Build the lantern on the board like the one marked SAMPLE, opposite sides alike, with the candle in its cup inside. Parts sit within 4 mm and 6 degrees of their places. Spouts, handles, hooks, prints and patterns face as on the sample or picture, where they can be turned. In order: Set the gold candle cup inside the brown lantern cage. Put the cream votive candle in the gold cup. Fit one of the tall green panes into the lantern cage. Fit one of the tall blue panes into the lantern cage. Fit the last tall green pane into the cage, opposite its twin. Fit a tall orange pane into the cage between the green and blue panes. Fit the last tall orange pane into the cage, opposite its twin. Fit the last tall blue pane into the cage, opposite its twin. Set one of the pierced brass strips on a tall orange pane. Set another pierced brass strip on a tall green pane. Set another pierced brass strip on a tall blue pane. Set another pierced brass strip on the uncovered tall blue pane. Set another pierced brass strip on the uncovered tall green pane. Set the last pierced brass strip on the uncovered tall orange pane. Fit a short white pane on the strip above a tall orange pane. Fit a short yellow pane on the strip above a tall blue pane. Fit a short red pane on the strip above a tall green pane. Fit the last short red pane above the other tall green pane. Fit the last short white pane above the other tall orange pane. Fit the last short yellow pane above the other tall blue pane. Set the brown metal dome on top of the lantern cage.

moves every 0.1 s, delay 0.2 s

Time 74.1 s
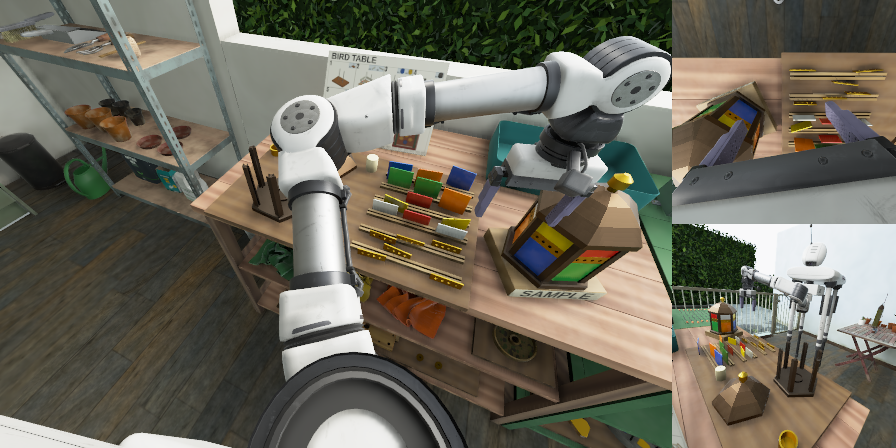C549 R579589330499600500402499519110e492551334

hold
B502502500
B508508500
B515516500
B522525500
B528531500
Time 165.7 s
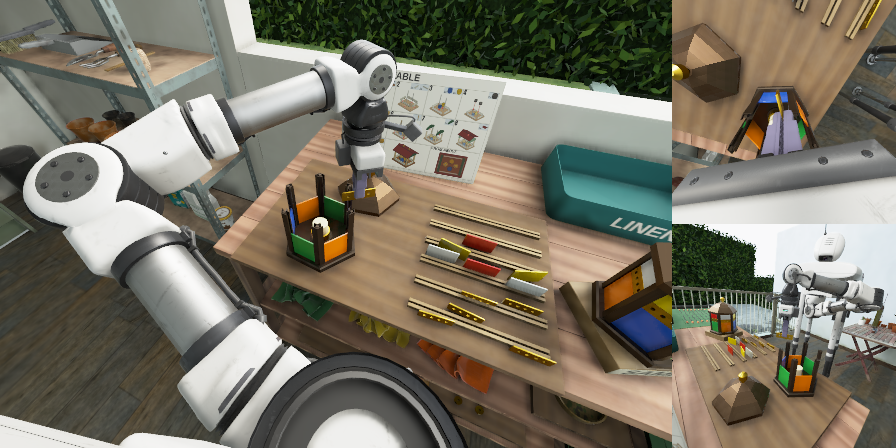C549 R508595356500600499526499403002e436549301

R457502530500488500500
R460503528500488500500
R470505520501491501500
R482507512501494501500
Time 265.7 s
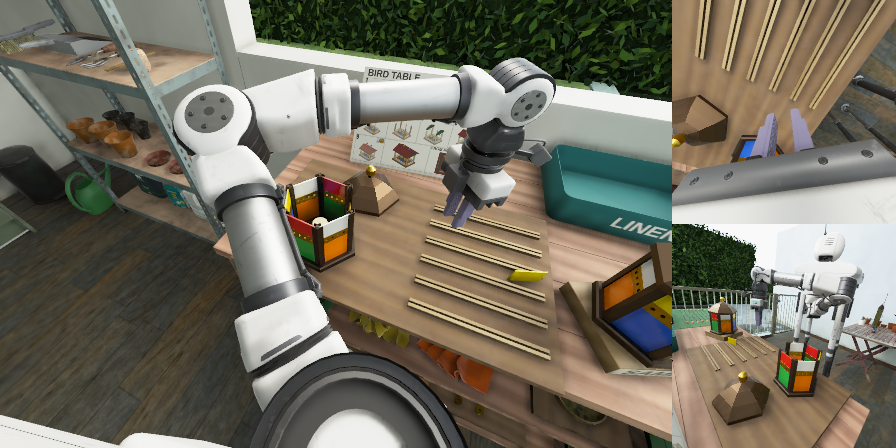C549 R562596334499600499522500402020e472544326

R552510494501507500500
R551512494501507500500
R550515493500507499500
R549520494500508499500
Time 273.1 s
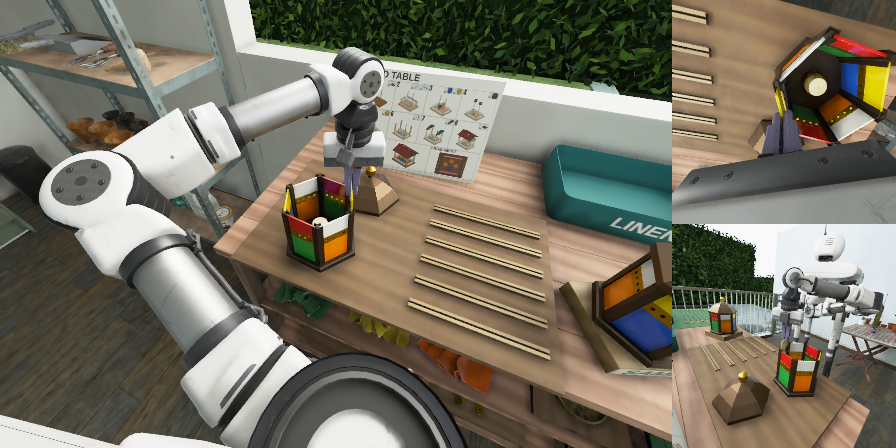C549 R509600358500600499400500500002e438554305

R500511500500500500518
R500505500
hold
hold
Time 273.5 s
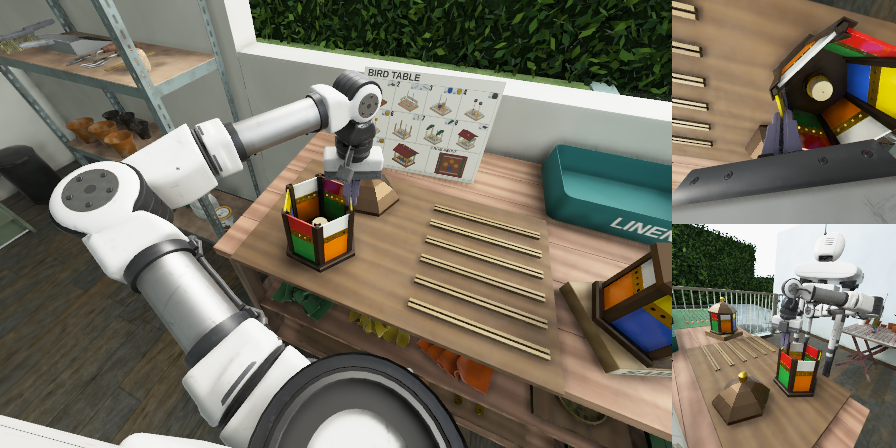C549 R509607358500600499400500500002e437558306

hold
hold
hold
hold
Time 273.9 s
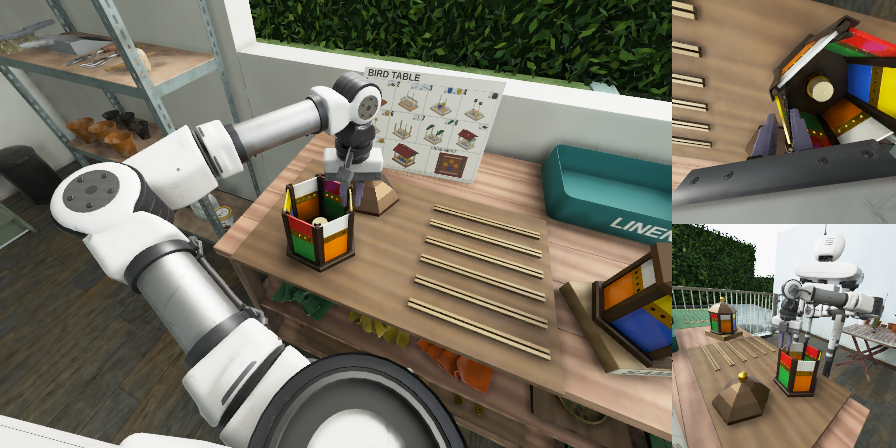C549 R509607358500600499400500500020e437558306

R500493500
R500484502
R504476511500497500500
R508473522500494501500
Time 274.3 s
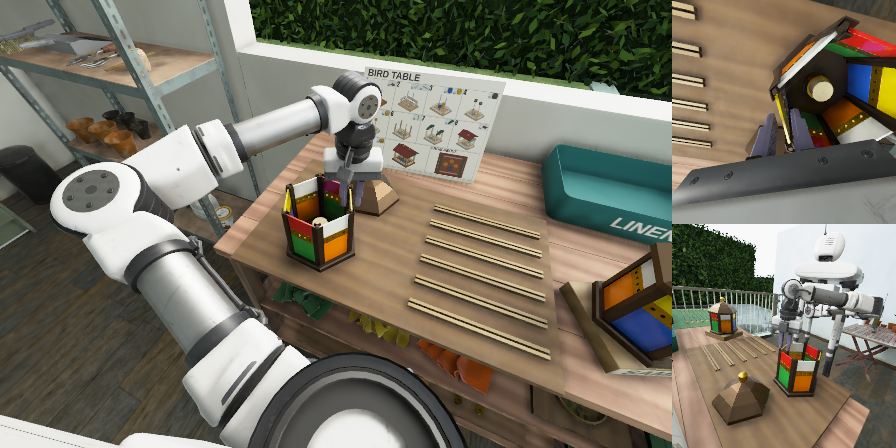C549 R509606358500600499400500500020e437557306

R513479535500492501500
R517488544500491500525
R518495549501491500500
R518500550501491500500
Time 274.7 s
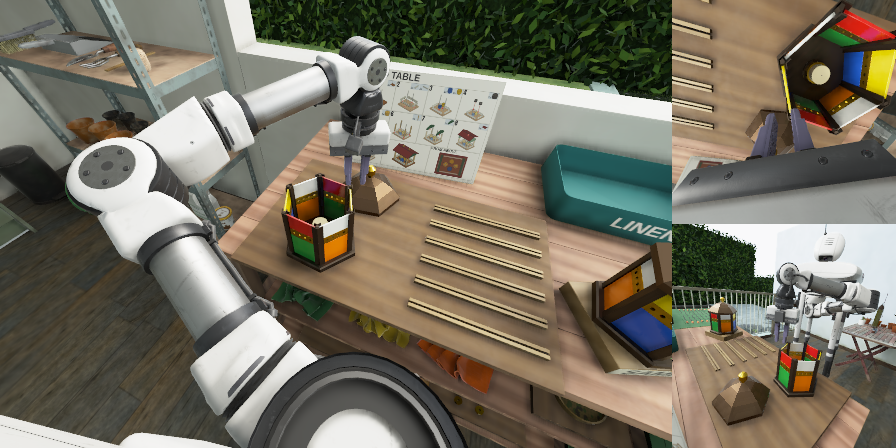C549 R514596370499600499400499491020e448552315

R518506549501491500500
R517512548501491500500
R515522542501492500500
R511531533501492501500
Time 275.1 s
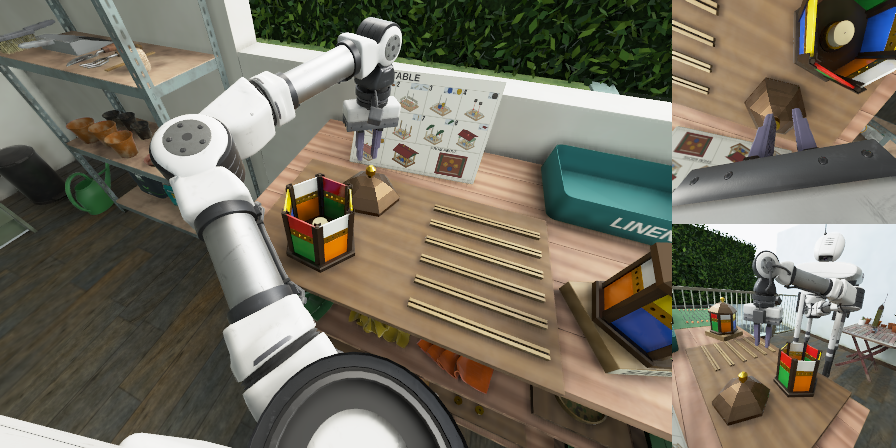C549 R521596388500600499402500479031e460552324

R506530519501494501500
R502524508501497500500
R500514502
hold
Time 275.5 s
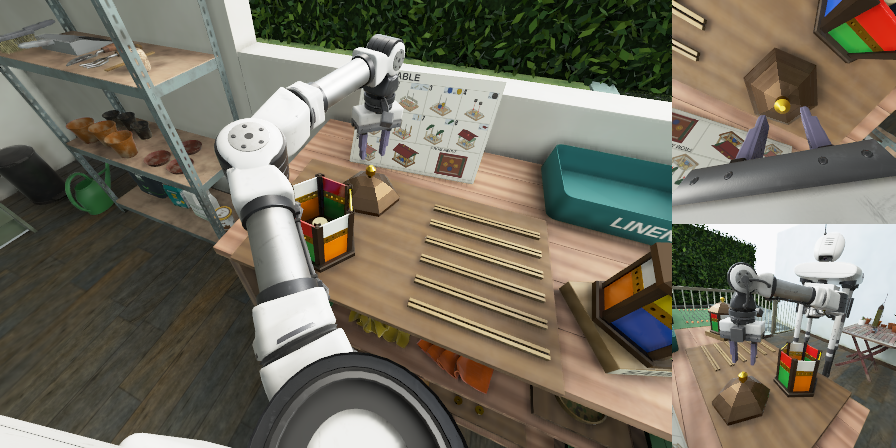C549 R526607402499600499405499468045e472559331

R500501500
R500501500
hold
hold
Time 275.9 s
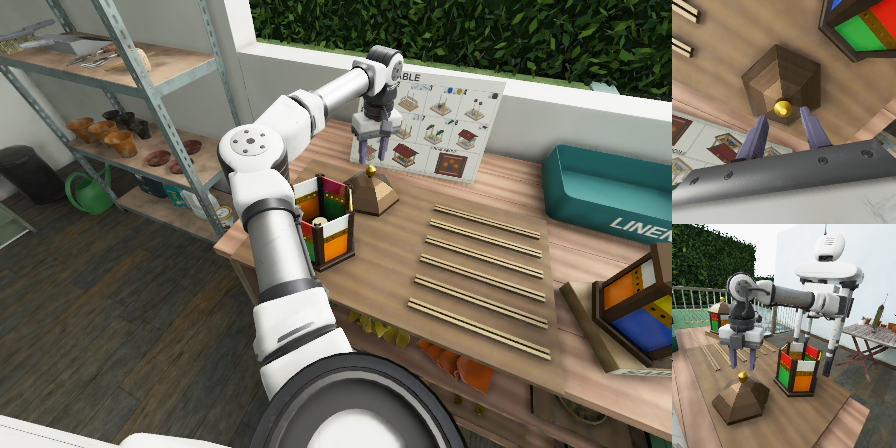C549 R526610402500600499405500467045e472560331

hold
R500506500500499500500
R501513499
R501516499
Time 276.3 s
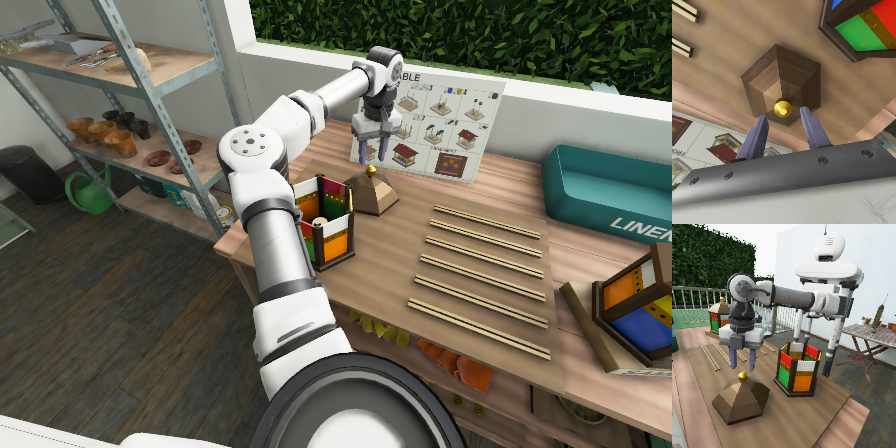C549 R526611402500600500406500467045e471560331

R500515500
R499514500
R500513500
R500512500
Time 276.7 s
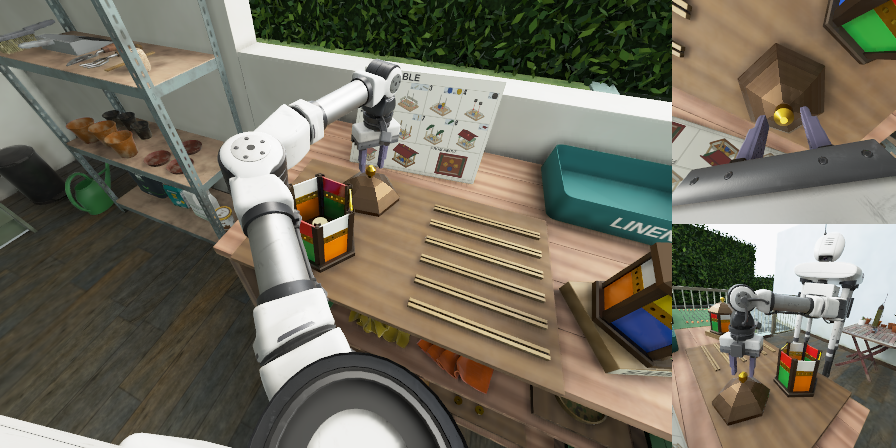C549 R526617402500600499406500467045e471563331

R500510500
R500506500
hold
hold
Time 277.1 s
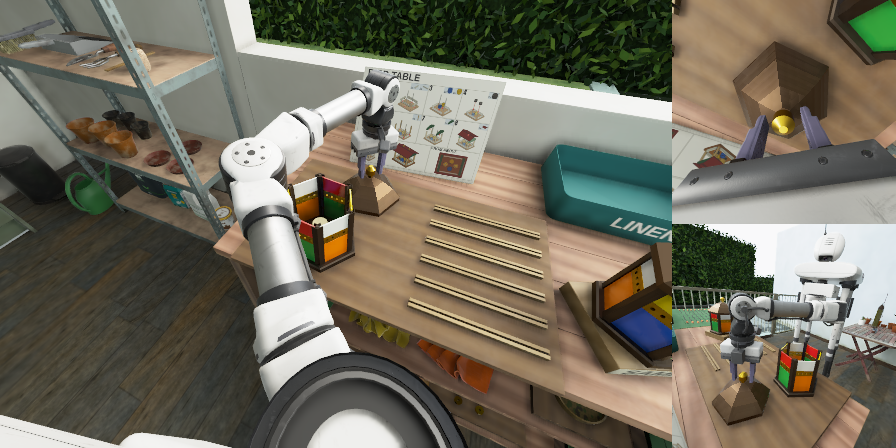C549 R526621402500600499406500466045e470565332

R500500500500500500460
R500500500500500500460
R500500500500500500460
R500500500500500500460
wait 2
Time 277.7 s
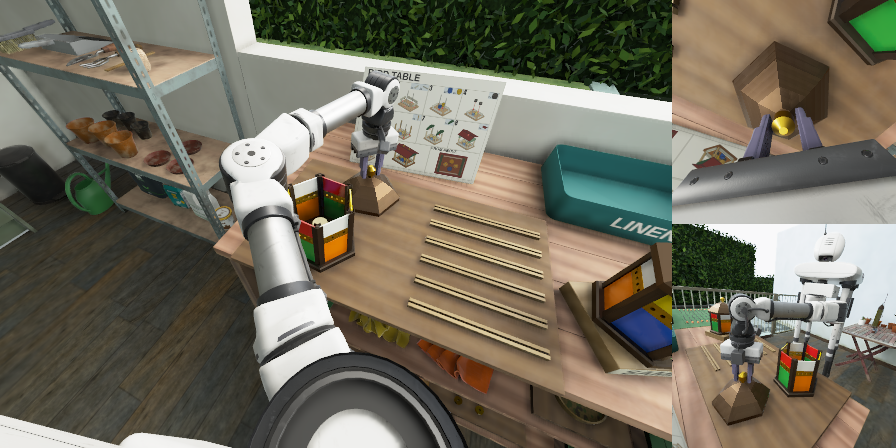C549 R526622402500600499406500466027e470565332

R500495500
R500487500500501500500
R500474500500502500500
R500460499500503500500
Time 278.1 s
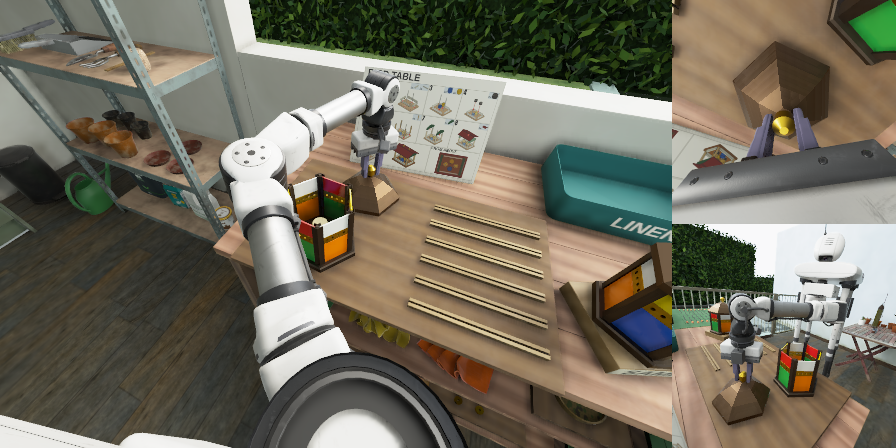C549 R526619402500600499406500467027e470564331

R498450497500504500500
R497445495500504500500
R494445492500504500500
R491446489500504500500
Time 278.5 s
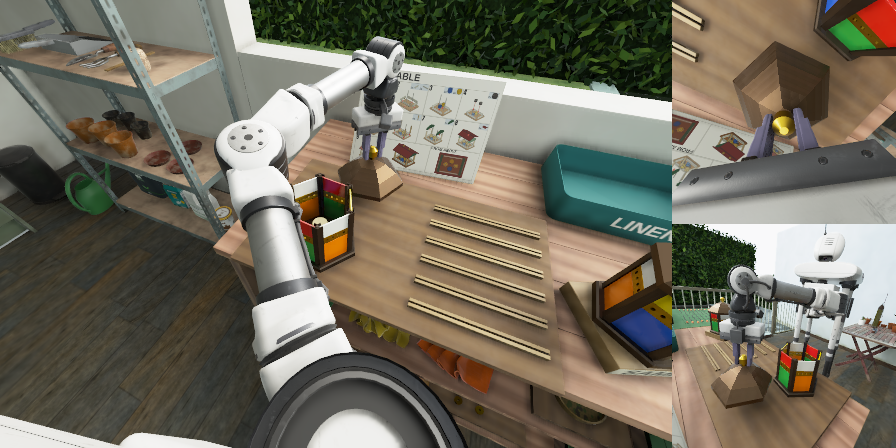C549 R526603401500600499404499471027e471558331

R485453481500504500500
R478464471500505500500
R471478463500505500500
R468491459500504500500
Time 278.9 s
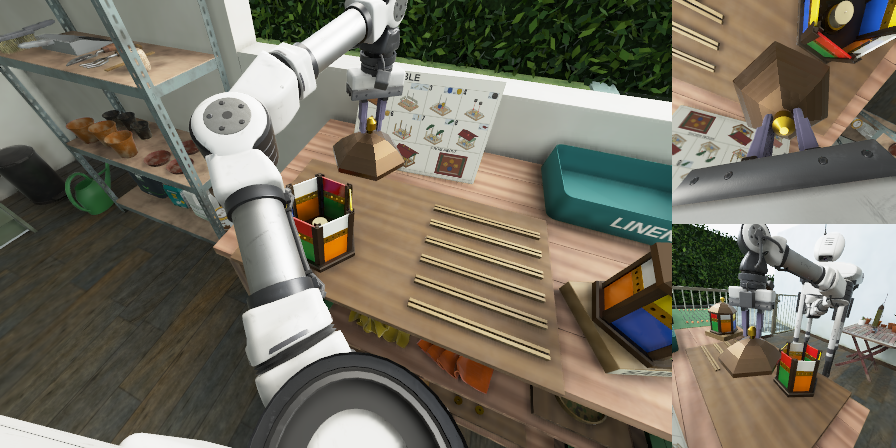C549 R521582395500600500403500478027e469547326

R466498457499504500500
R466500456499505500500
R466500456499505500500e459500462
R466501456499504500500e462501460
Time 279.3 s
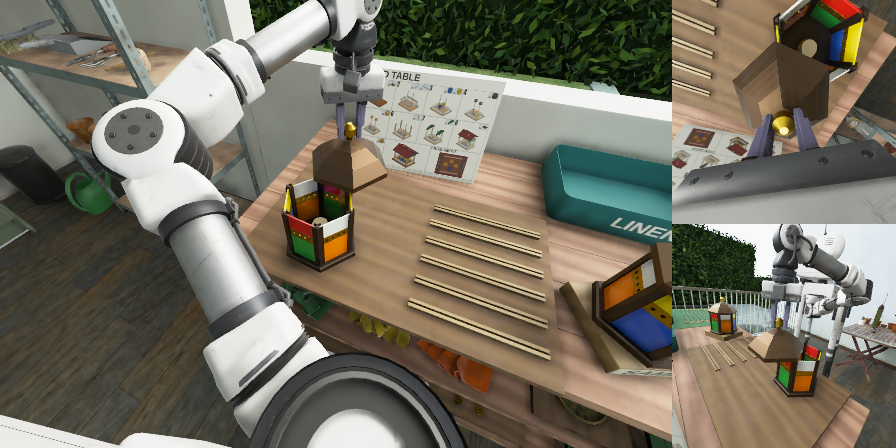C549 R505578375499600500401499485027e447544310

R471504463499503500500
R480508475499503500500
R490508486
R496504494
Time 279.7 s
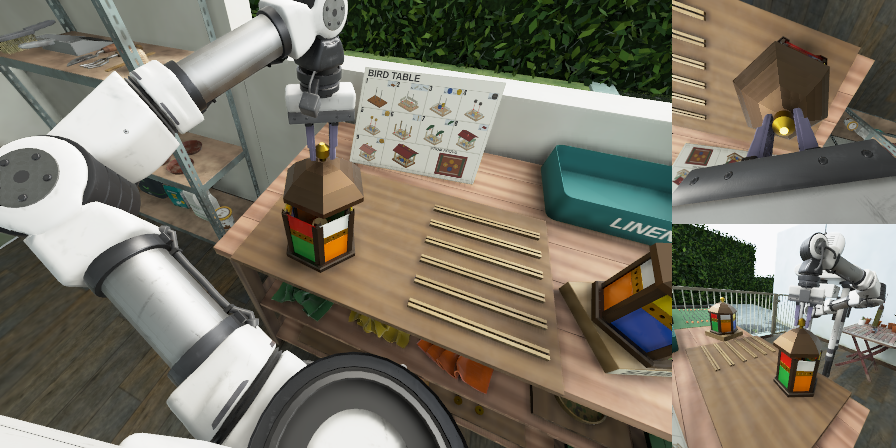C549 R493580360499600500400499491027e434546297

R498501498
hold
R500500500
hold
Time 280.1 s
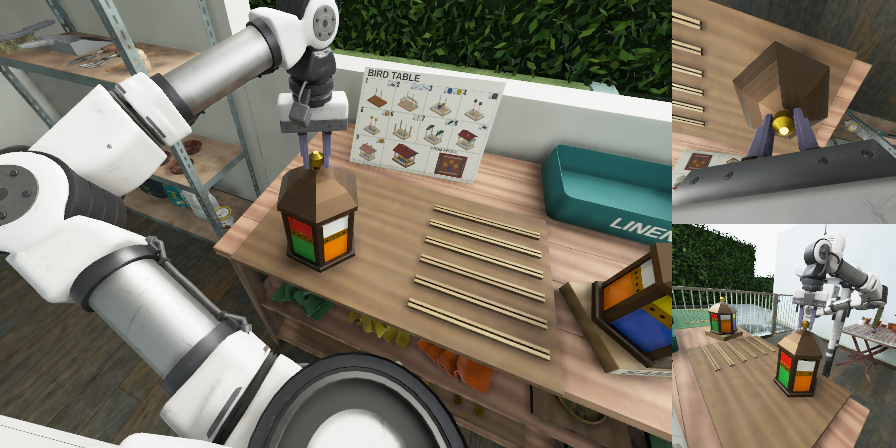C549 R492581358499600499400499491027e433547295

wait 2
R500502499501500500500
R500506499
R500508499
R500508500
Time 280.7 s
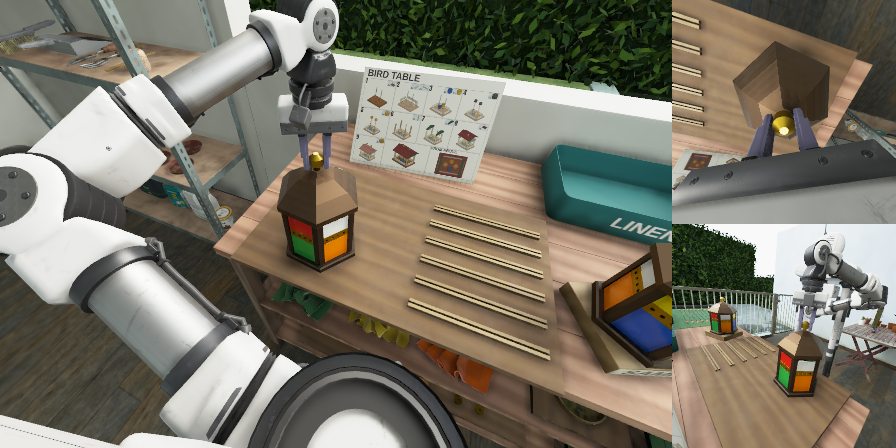C549 R492582358499600500400499491027e432548295

R500507500
R500505500
R499503500
hold
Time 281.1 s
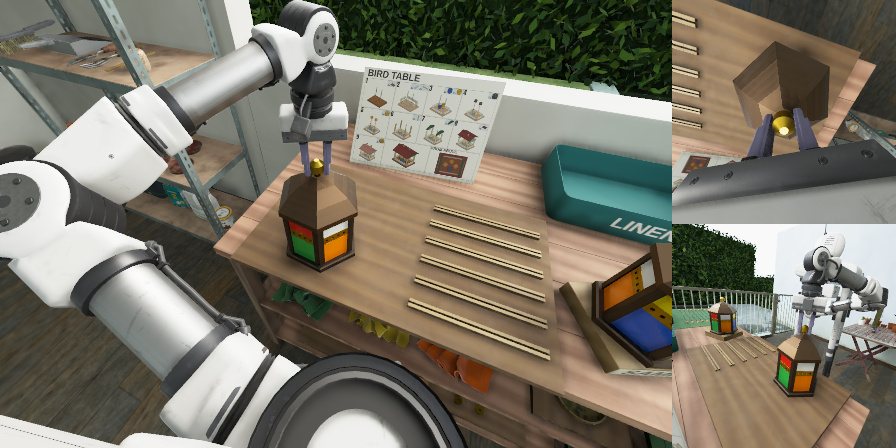C549 R492586358499600500400499491027e431549295

hold
hold
R500500500500500500516
hold
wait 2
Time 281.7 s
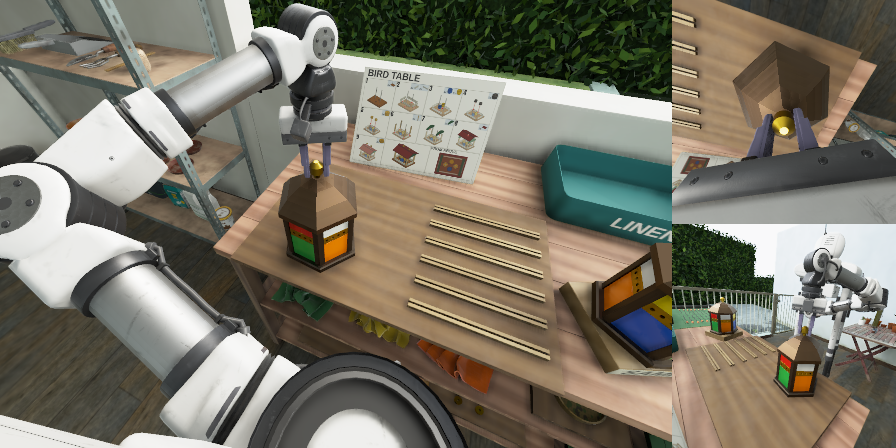C549 R492586358499600500400499491027e431549295

hold
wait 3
R501492500
R501483499
R500472497
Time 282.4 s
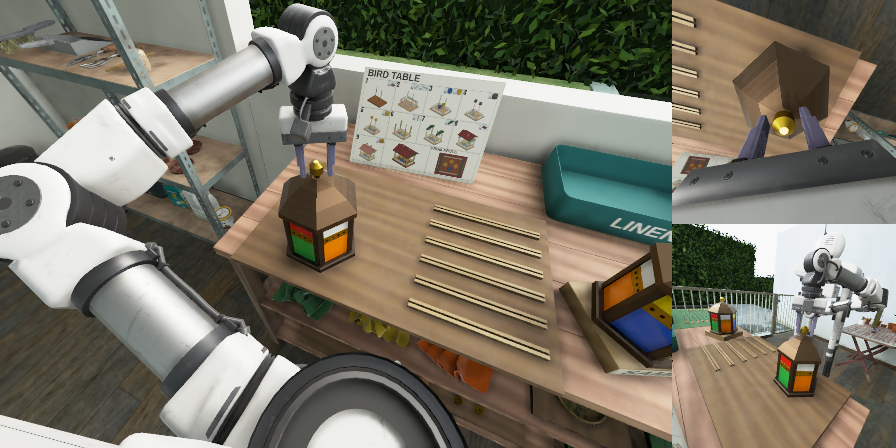C549 R492586358499600500400499491043e432549295

R501465493
R503468481
R504476468
R504484460e491490476
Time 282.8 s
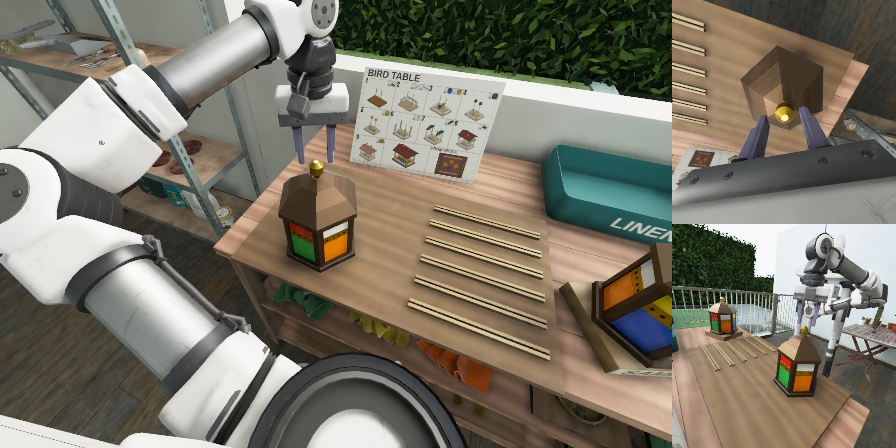C549 R492573356499600500400499491043e433543293

R505491460e491492476
R504496468
R503498479
R501500490
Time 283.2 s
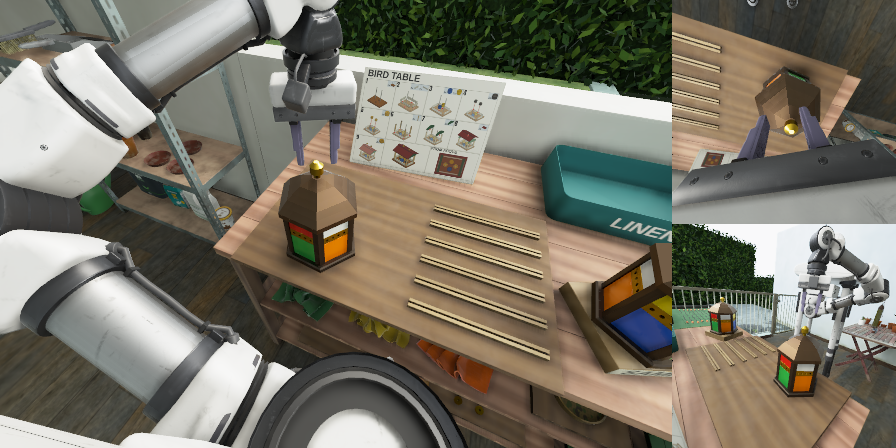C549 R493568342499600501400499491043e430540285

hold
hold
R500500500
hold
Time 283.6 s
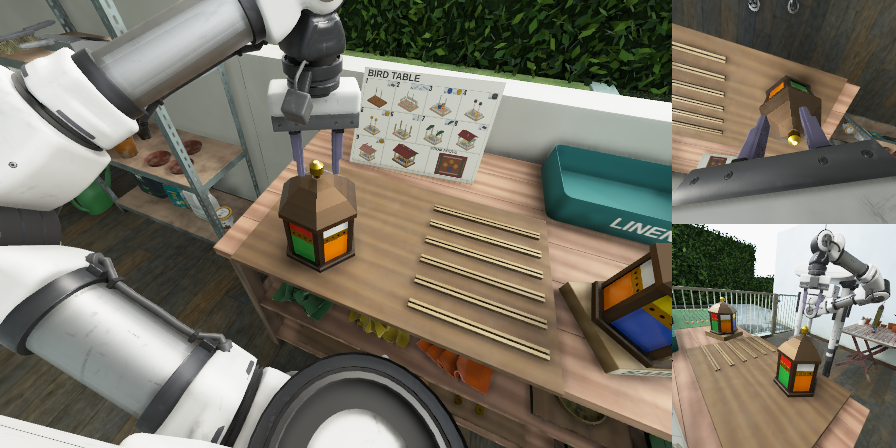C549 R494567336499600500400499491043e429540282

hold
hold
hold
hold
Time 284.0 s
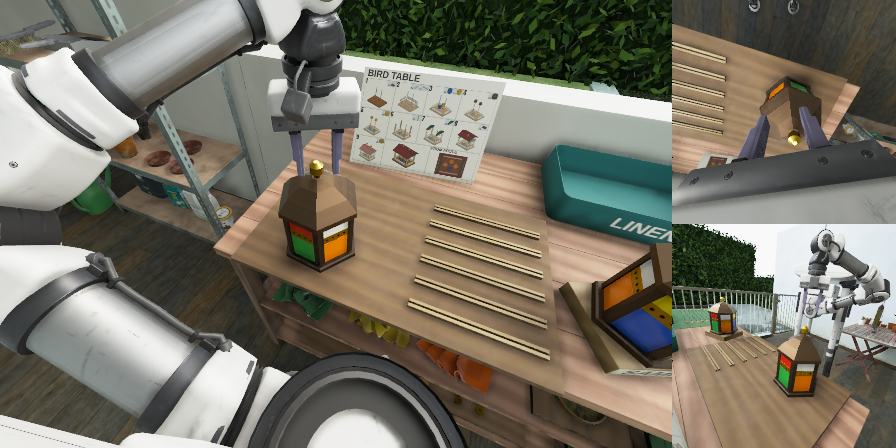C549 R494567336499600500400499491043e429540282

hold
hold
hold
hold
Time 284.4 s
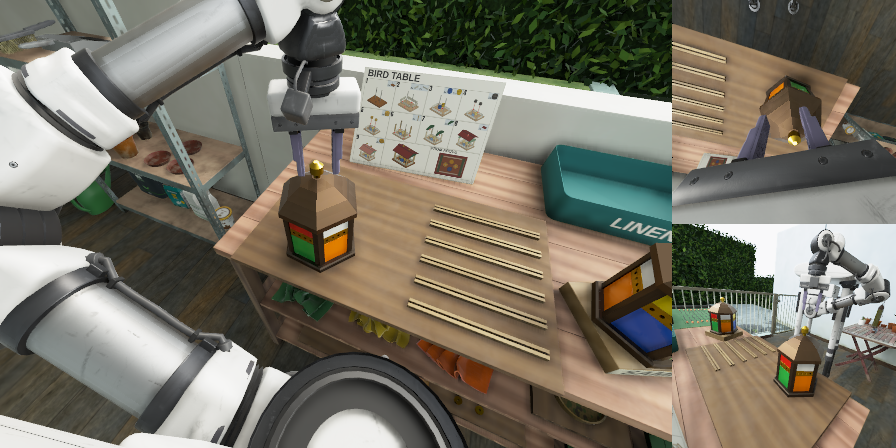C549 R494567336499600500400499491043e429540282

done
